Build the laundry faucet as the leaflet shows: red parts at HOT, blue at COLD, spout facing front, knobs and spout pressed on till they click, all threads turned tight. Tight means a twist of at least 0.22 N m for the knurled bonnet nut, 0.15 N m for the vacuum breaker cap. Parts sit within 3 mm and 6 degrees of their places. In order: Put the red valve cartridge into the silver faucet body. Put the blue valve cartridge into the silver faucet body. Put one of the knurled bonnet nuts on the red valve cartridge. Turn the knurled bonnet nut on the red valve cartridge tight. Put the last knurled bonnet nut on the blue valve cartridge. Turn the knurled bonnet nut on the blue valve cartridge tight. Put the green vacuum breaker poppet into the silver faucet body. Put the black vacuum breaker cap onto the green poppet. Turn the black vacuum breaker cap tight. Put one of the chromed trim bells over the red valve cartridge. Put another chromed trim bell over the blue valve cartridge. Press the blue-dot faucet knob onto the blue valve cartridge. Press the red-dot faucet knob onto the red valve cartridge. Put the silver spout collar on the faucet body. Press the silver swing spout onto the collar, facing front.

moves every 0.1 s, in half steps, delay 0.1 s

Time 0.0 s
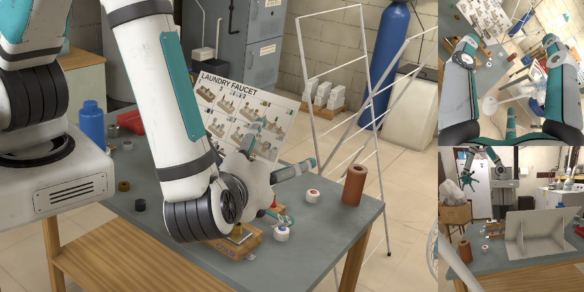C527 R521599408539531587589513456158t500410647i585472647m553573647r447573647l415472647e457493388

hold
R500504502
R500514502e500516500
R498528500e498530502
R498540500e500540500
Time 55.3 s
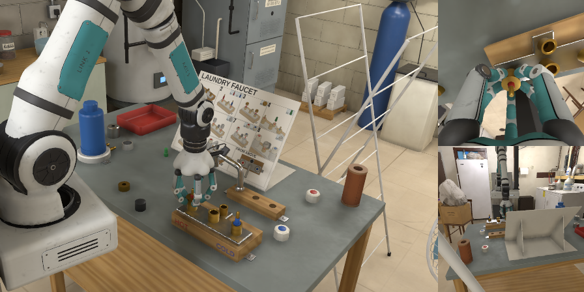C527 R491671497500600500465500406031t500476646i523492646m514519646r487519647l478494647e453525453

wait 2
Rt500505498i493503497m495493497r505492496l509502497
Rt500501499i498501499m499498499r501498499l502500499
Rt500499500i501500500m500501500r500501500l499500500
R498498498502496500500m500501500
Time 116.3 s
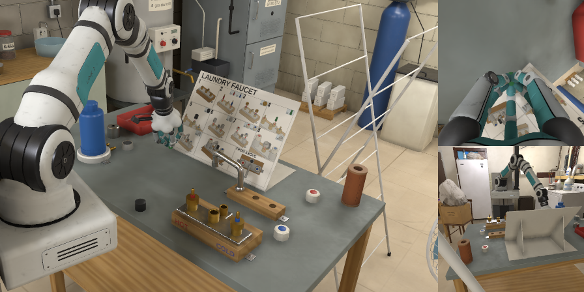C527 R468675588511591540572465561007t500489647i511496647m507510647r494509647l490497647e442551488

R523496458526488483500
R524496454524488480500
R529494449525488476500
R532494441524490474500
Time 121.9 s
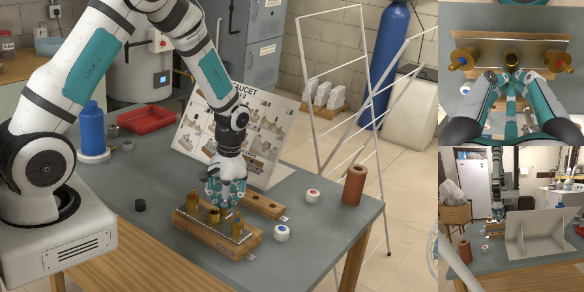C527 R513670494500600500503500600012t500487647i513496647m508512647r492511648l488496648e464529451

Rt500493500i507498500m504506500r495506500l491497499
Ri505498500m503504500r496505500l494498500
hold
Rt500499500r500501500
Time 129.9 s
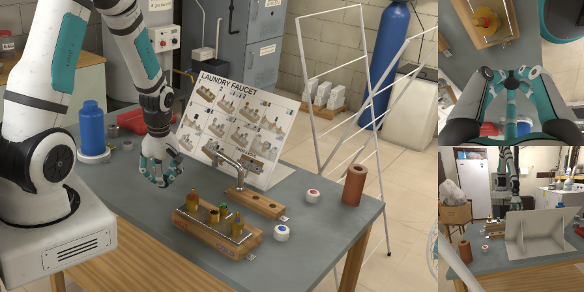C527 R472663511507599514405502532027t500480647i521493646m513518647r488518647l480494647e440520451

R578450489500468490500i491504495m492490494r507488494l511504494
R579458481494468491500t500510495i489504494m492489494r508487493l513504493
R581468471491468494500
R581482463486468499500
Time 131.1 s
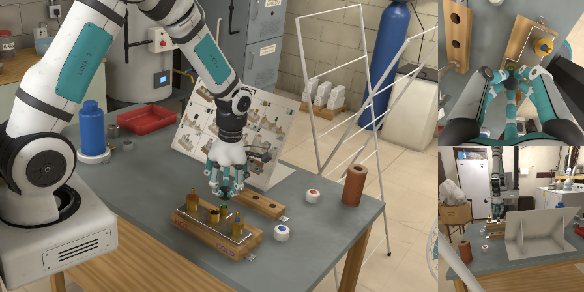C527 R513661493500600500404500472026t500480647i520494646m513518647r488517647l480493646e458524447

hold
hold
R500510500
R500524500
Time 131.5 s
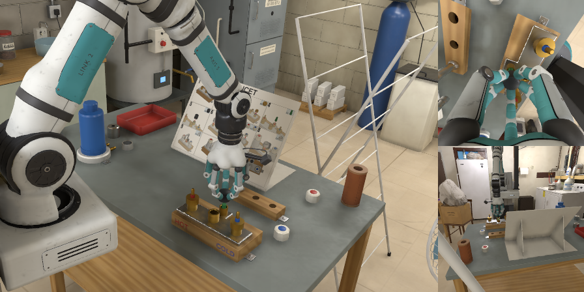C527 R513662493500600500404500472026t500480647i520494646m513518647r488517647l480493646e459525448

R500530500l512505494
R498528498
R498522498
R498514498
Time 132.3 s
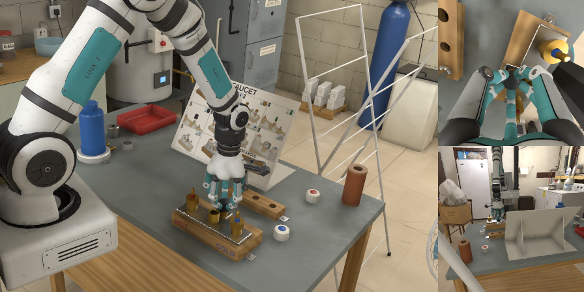C527 R513670494500600500404500472026t500480647i521493646m513518647r488517647l480494646e463529451

R498500498500536500500
R498498498500564500500
R498498498500590500500
R498500498500602500500
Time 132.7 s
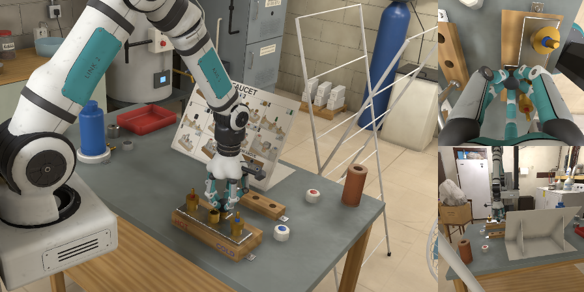C527 R513670494500600500400500508026t500480647i521493646m513518647r488517647l481494646e463529451

R498498498500604500500
R498498498500606500500
R498498498502606500500
R498498500502604500500
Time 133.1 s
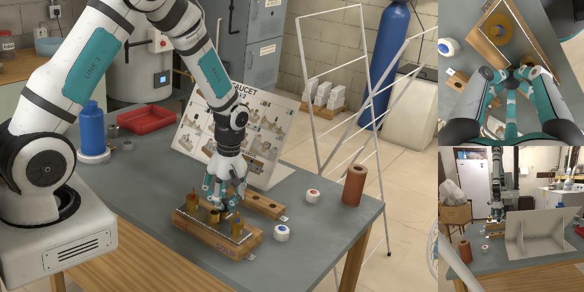C527 R513670494501600500435500576026t500480647i521493646m513518647r488517647l480494646e463529451

R498498500500604502500
R498498500500606502500
R498498500502606500500i490505495m491490494
R498498500502606500500
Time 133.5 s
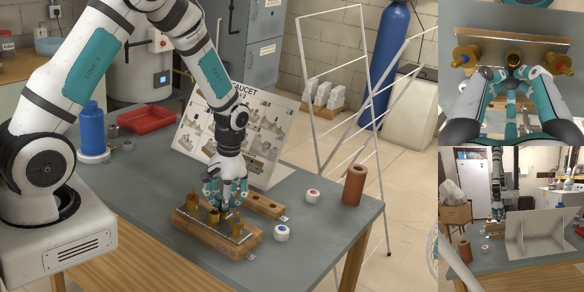C527 R513670493500600500508500600026t500480647i521493646m513517647r488517647l480494647e463529451

R498498500500606500500
R500498500500604500500
R500498500502604500500
R500498500502606500500
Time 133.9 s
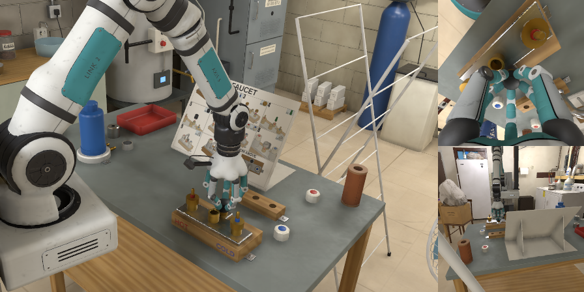C527 R513670493501600500576500565026t500480647i521493646m513518647r488517647l480494647e463529451

R500498500502606500500
R500498500502604500500
R500498500502604500500
R500498500502606500500
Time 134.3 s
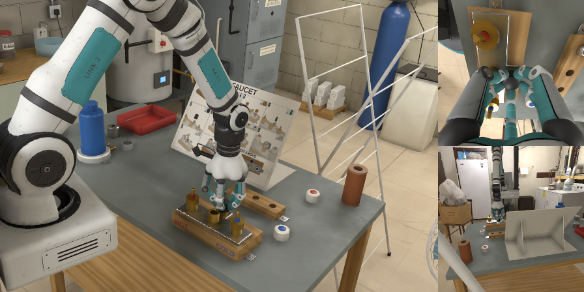C527 R513670493500600500600500492026t500480647i521493646m513518647r488517647l480494647e463529451

R500498500500606500500
R500498500500604500500
R500498500502604498500
R502498498502604498500
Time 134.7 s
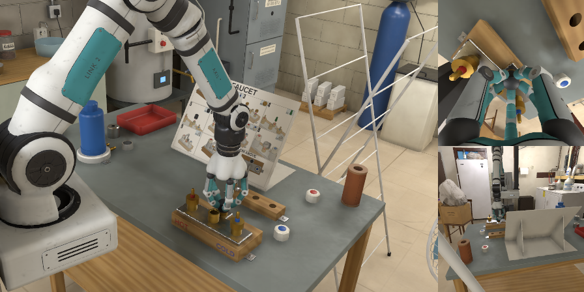C527 R513670494500600500565500424026t500480647i521493646m513518647r488517647l480494647e463529451

R502498498500604500500
R500498498500604500500
R500496498500604500500
R500496498502604500500
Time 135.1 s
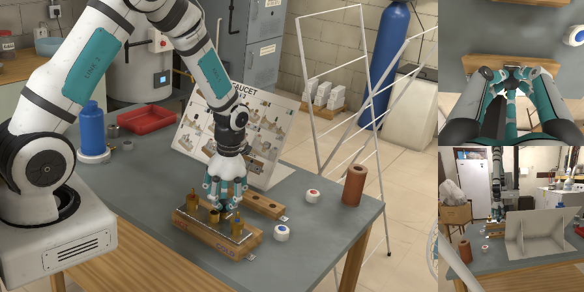C527 R513670494500600500491500400026t500480647i521493646m513518647r488517647l480494647e463529451

R500498498500598498500
R500496498500560498500
R500496498500520500500
R500498498500504500500m491489492r507487493l512503493
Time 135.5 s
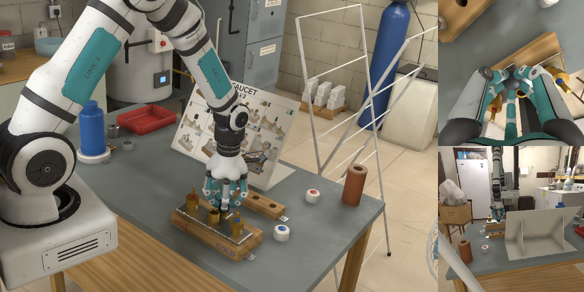C527 R513670494500600500441500420026t500480647i521493646m513518647r488517647l480494647e463529451

hold
hold
R500496498t500508496i492504496m493492495r505490495l509503495
R500496498500498500500t500503499i497501499m498497499r502497499l503501499
R500494498t500499500i501500500m500500501r500501500l500500501
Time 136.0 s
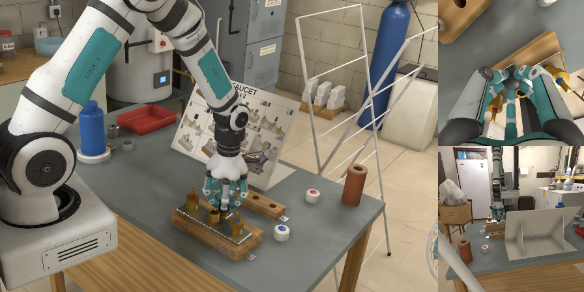C527 R513670494500600500439500421027t500480647i521493646m513518646r488517647l481493646e463529451

R498494498500496500500l499500500
R499496496500484500500m500500499r500500499
R499498496500466500500t500499500i501499500m500500499r500500499l499500499
R498498498500436500500t500497499i503499499m502502498r499502499l497499499
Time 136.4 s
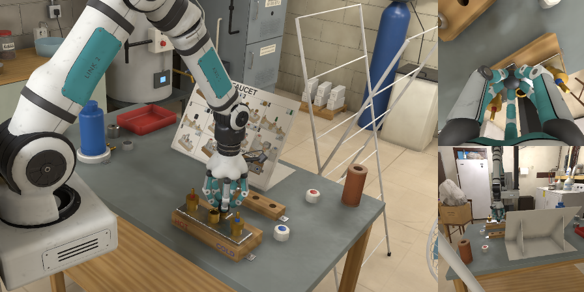C527 R513670494500600500444500417030t500478647i522493647m514520648r487519648l479493647e463529451

R498498498500408500500t500493499i505498500m504505499r496505499l494498500
R500498498500398500500i505498500r497504499l495498500
R501498496500396500500t500497500i503499501m502502501r498502500l497499501
R501498496500394500500i500499500m500499500
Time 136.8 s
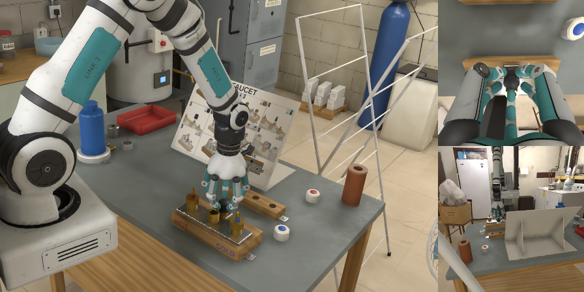C527 R513670494500600500502500400040t500472646i526492646m516523646r484522647l474492646e463529451

R498498498502394500500i499500500m499498500
R498498498502396500500
R501498496500396500500
R501498496500396500500
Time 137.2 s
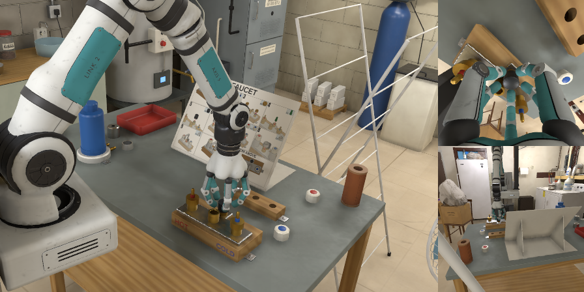C527 R513670494500600501573500431040t500472647i527491647m516523646r484523647l473491647e463528451

R498498498500396500500
R498498498500394500500
R500498498500394500500
R500498498500396500500
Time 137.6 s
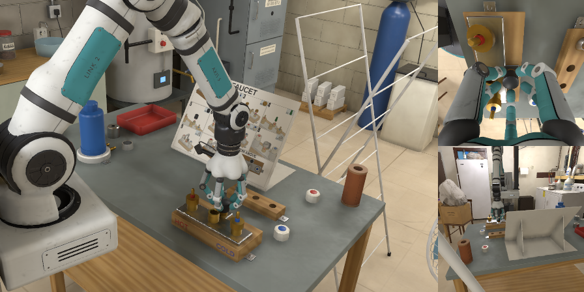C527 R513670494500600500600500504040t500472647i526491647m516522646r484523647l473491647e463528451

R500498498500396500500
R498498498500394500500
R499498496500394498500
R501498496500396498500
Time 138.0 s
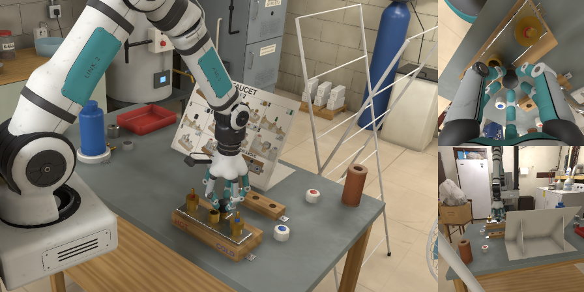C527 R513670494500600500567500574040t500472647i526491647m516522646r484523647l473491647e463529451

R500498498500396500500
R500498498500396500500
R498498498500396500500
R498498498500394500500
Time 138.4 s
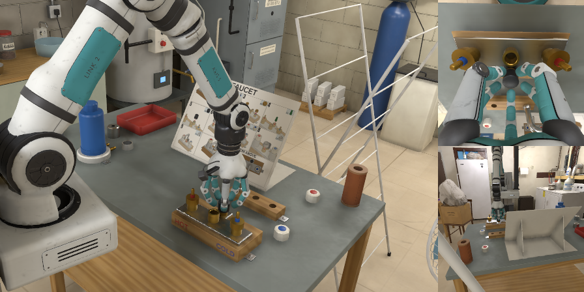C527 R513669494500600500495500600040t500472647i526491647m516522646r484523647l473491647e463528451

R498498498500394500500
R501498496500396500500
R501498496500396498500
R500498498500398498500
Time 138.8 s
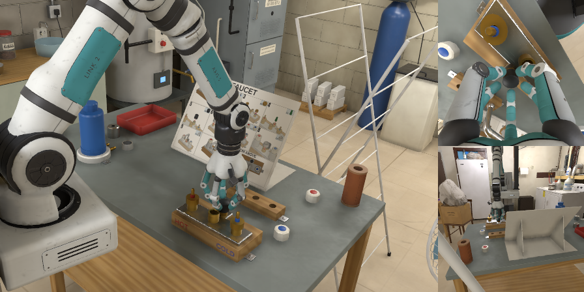C527 R513669494500600500425500566040t500472647i526491647m516522646r484523647l473491647e463528451

R498498498500430500500
R498498498500472500500
hold
hold
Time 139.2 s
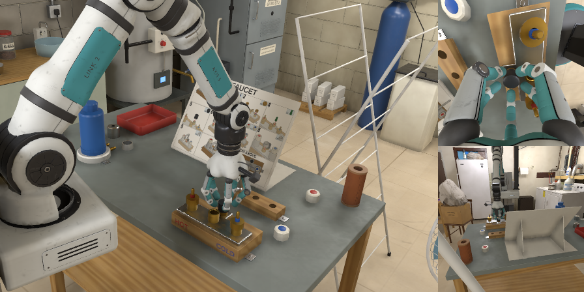C527 R513669494500600500402500521040t500472647i526491647m516522646r484523647l473491647e463528451

R500498498500502500500t500503500i498501500m499498500r502497500l503501500
Rt500505500i496502500m497496500r503496500l506502500
R498500498500502500500t500505500i496502500r503495500
R499500496500506500500t500505500i495502500m497496500r503495499l506502499
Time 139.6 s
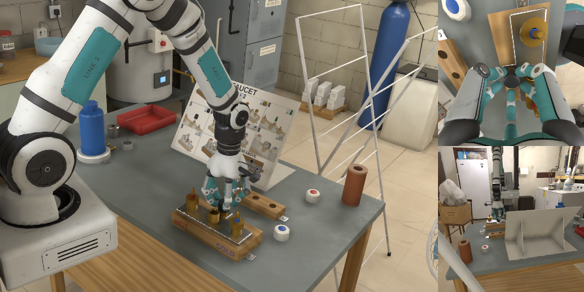C527 R513669494500600500402500522036t500475647i525492647m515521646r485521647l475492647e463528451

R499498496500518500500t500505500i495501500m497496500r503495500l506502500
R500498498500534500500t500500499i500500499m500501500r503496500l503501500
R498498498502564500500t500503498i496502497m497496497r503496497l505501497
R498500498502592500500t500507496i491504495m494492495r505493494l509503494
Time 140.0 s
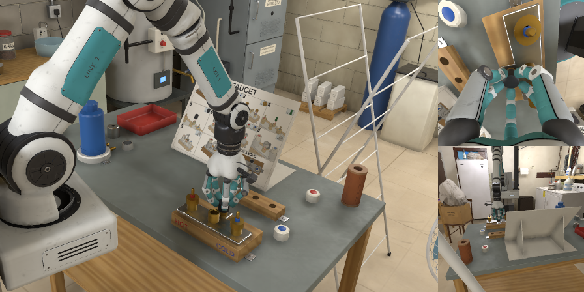C527 R513669494500600500406500535029t500478647i522492647m514519647r487518648l480493648e463528451

R499498496500602500500t500510496i487505494m492489494r506490493l512504493
R499498496500604500500m493491495
R498498498500606500500l512503494
R498496498500606502500m495490495
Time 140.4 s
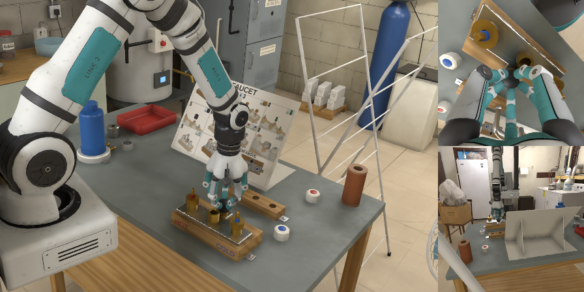C527 R513670494501600500454500589027t500478646i521493646m512518646r488517646l480494646e463528451

R498496498502604500500
R498496498502604500500
R498496498500606500500
R498498500500606500500
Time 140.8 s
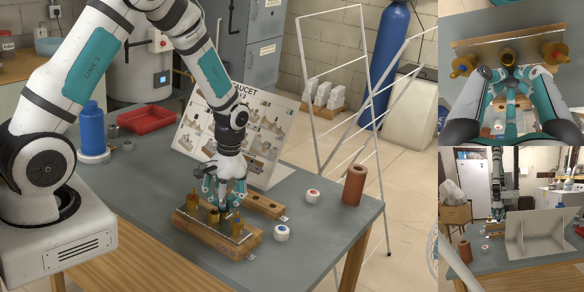C527 R513670494500600500521500598027t500478647i521493646m512518646r488516646l480494646e463528451

R498496500502604500500
R498496500502604500500
R498496500500606500500
R498496500500606500500
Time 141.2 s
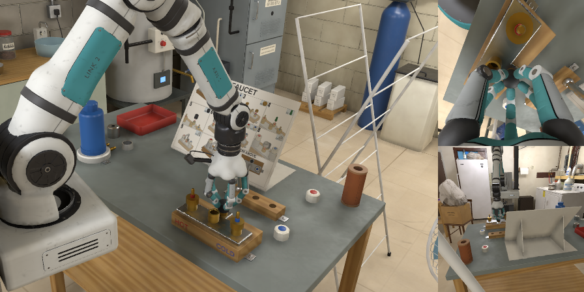C527 R513670493500600500589500545027t500478647i521493646m512518646r487517646l480494646e463528451

R500496500502604500500
R500496500502604500500
R500496500500604500500
R500496500500606500500
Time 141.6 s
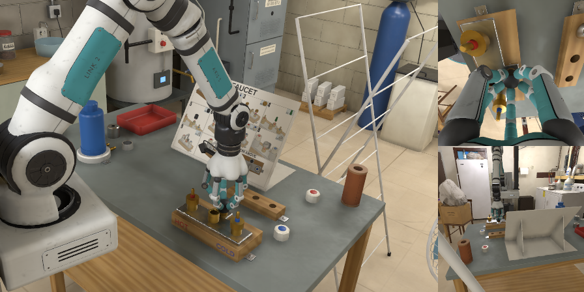C527 R513670493500600500597500478027t500479647i521493646m512518646r488517646l480494646e463528451

R500496500502606500500t500509496i489504495l513502494
R500496500502604498500
R500496500500604498500
R500496500500606500500
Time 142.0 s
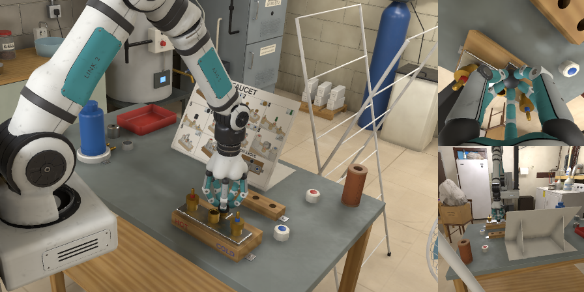C527 R513670493500600500544500410027t500479647i521493646m512518646r488517646l480494646e463528451

R502496500500606500500
R502496500500604500500m495489494
R500496498502602500500
R500496498502570500500
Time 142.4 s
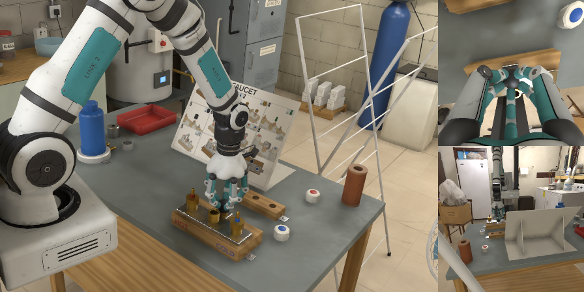C527 R513670494500600500476500403027t500479647i521493646m512518646r488517646l481494647e463529451

R500496498500528500500
hold
hold
Rt500507496i490504495m496490495r505492496l510502495
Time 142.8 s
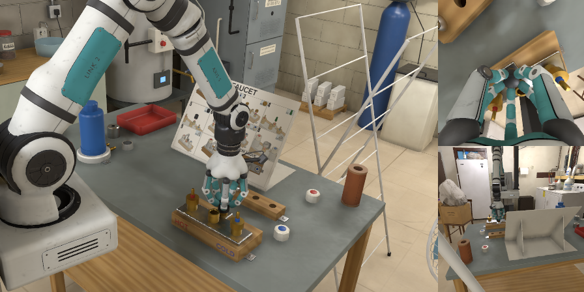C527 R513670494500600500439500421027t500479647i521493646m513518646r488517646l481494647e463529451

Rt500503498i496502498m498496498r502497498l504501498
R500496498500498498500t500499500i501500500m500501500r500501500l499500500
R500496498500496498500
R500496498500484500500t500499500m501500500r500500499
R500498498500464500500t500499500i501499500m501500500l500499500
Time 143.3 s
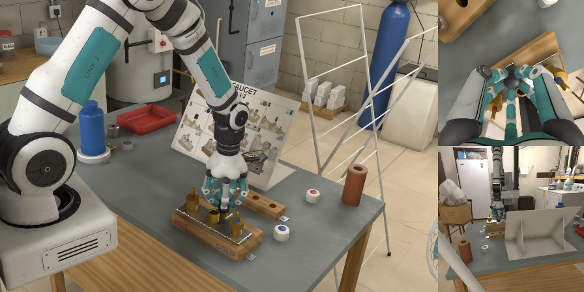C527 R513669494501600500442500419030t500477647i523493647m513520647r487519647l479494647e463528451

R501498496500434500500t500498500i502499500m502501500r499501500l498499500
R499498496500410500500t500496500i504498500m503503499r498503500l495498499
R499498496500398500500i503499500r498504500
R498500498500396500500m501501500l497499500
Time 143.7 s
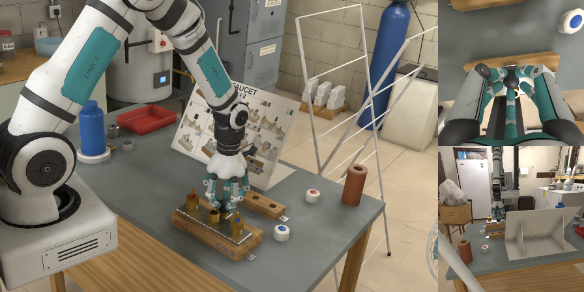C527 R513669494501600500482500402034t500475647i524492647m515521647r485520646l477492647e463528451

R500500498500396500500t500499500r499501500l498500500
R500498498500394500500t500499500
R499498496500394500500l499500500
R499498496500396500500
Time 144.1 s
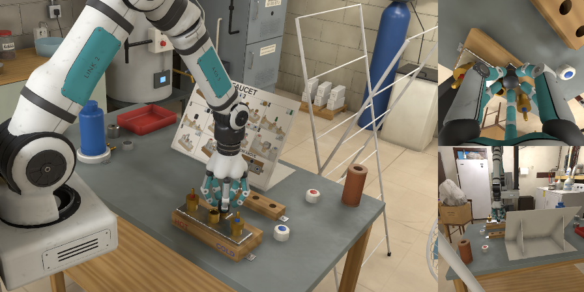C527 R513669494501600500566500425039t500473647i526492647m516522647r484522646l474492646e463528451

R499498496500396500500
R500498498500396500500
R500498498500396500500
R500498498500394500500
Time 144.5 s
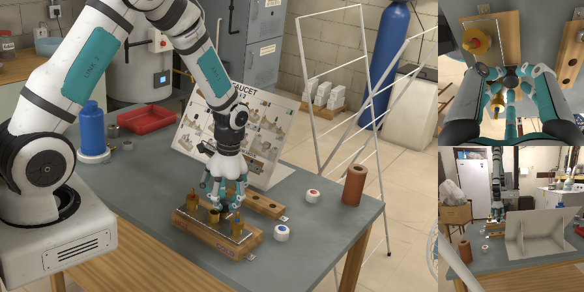C527 R513669494500600501600500493039t500472647i526492647m516522647r484522646l474492646e463528451

R499498496500394500500
R499498496500396500500
R498498498500396500500
R500498498500394500500
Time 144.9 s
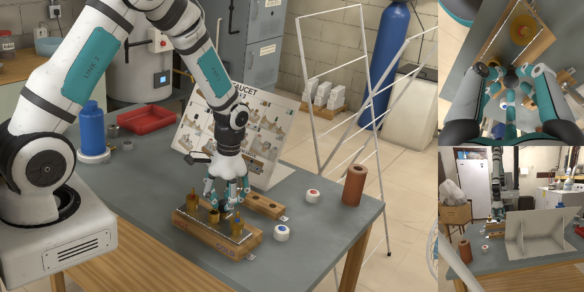C527 R513669493500600501575500566039t500472647i526492647m516522647r484522646l474492646e463528451

R500500498500394500500
R501498496500396498500
R499498496500396498500
R498498498500396500500
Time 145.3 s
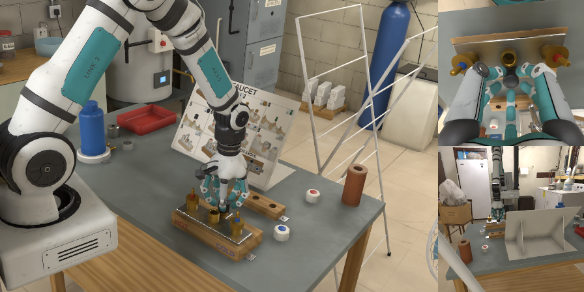C527 R513669494500600501515499599039t500472647i526492647m516522647r484522646l474492646e463528451

R498498498498394500500
R500498498500394498500
R498498498500396500500
R499498496500396500500
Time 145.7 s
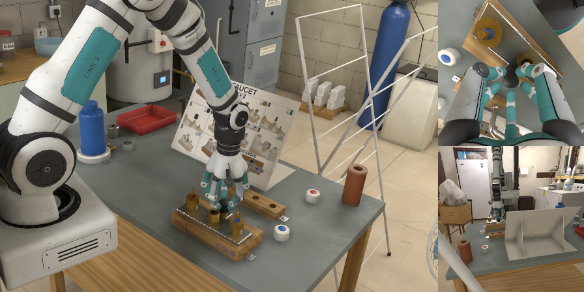C527 R513669494500600500439500580039t500472647i526492647m516522647r484522646l474492646e463528451

R500498498500398500500
R500498498500430500500
hold
hold
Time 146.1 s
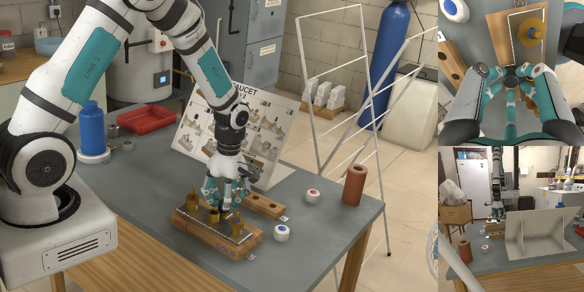C527 R513669494500600500402500522039t500472647i526492647m516522647r484522646l474492646e463528451

hold
Rt500503500i497501500m499498500r501499500l502500500
Rt500505500i495502500m497496500r503497500l504501500
R499498496500502500500t500505500
R499498496500506500500t500505500i495502500m497496500r503497500l504501500
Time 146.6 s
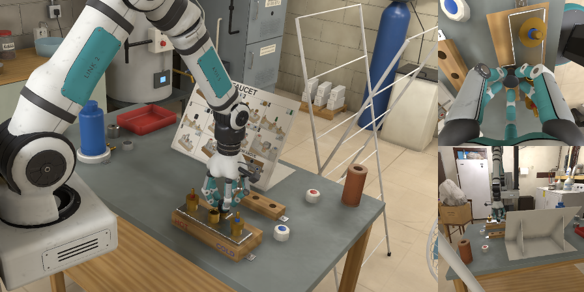C527 R513669493500600500402500522034t500476647i523493647m514520647r485521646l476492646e463528451

R500498498500518500500t500501500i495501500m497496500r502496500l504501500
R500500498500534500500i494501500m497496500r502496500l504502500
R498500498502564500500t500502499i498501499m499498499r500499500l501500500
R498500498502590500500t500506497i493503496m496495496r503496497l505501497
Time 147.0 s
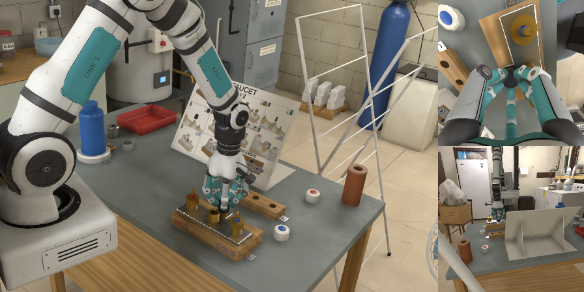C527 R513669493500600500409500541029t500477647i521493648m513517648r487518647l478493647e463528451

R500500498500602500500t500509496i489505493m493492494r505492495l510503495
R500500498500606500500t500511496i487505493m492490494r507490494l512504494
R500498498500606500500l512503494
R500498498500604500500t500509496m493490494
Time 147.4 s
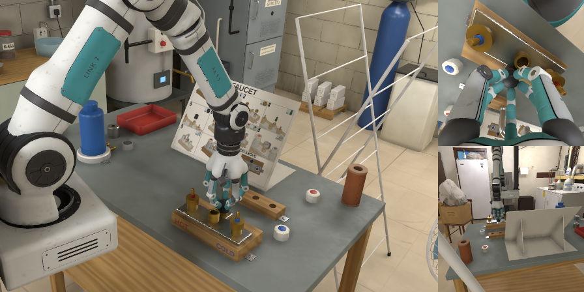C527 R513669493500600500463500593027t500479647i520494647m512517646r488518646l479494646e463528451

R500500498500604500500m493489494
R498500498500606500500
R498500498502606500500
R501500496502604500500
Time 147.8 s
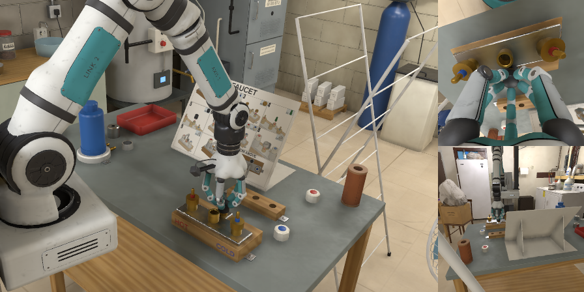C527 R513669493500600500531500595026t500479647i520494647m512517647r488518646l480494646e463528451

R501500496500604500500
R498500498500606500500
R499500496500606500500
R499498496502604502500
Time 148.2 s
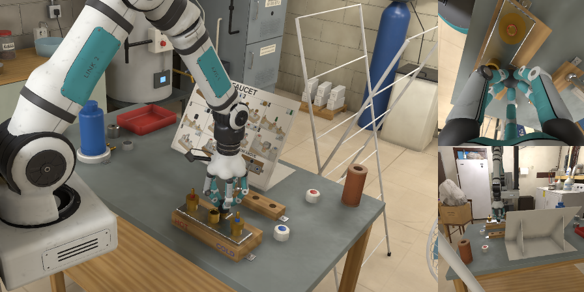C527 R513669494501600500593499535026t500479647i520494647m512517647r488518646l480494646e463528451

R499500496502604500500l510501496
R499500496500606500500
R499498496500606500500
R499500496500604500500
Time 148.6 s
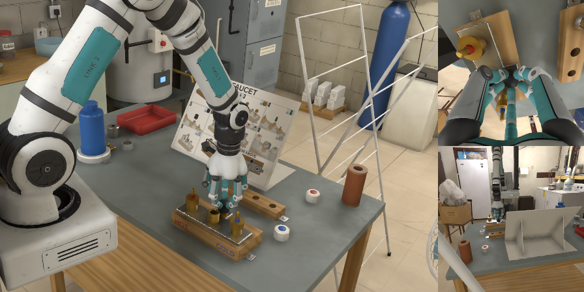C527 R513669494500600500591500458026t500479647i520494647m513517647r488517646l480493646e463528451

R499500496500604500500
R498500498502604500500t500505497i492502496m495494496r502495497l505500497
R498500498502604500500
R498500498500606502500
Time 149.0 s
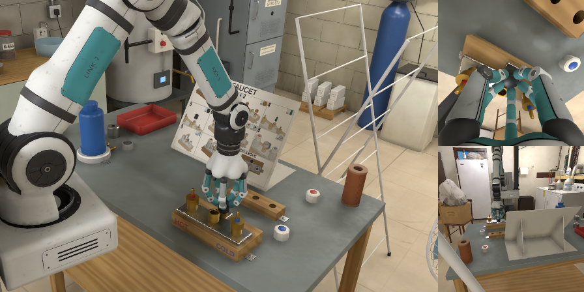C527 R513669493501600500535500406026t500479646i520494647m513517647r488517646l480493646e463528451

R498498498500606502500
R498498498500604500500
R498498498500602498500
R498498498500570500500t500506498r503496498
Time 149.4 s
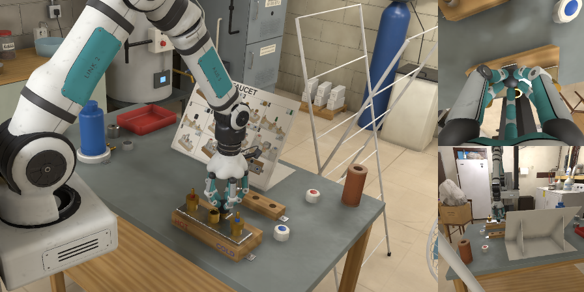C527 R513669493500600500458500409026t500478646i520494647m512517646r488517645l480493645e463528451

R498498498500528500500
hold
Rl505501498
Rt500505498i493502497m497495498r503497499l504501499
R498500498t500502499i497501499m499498499r501499500l501500500
Rt500499500i501500500m500501500r499500500l499500500
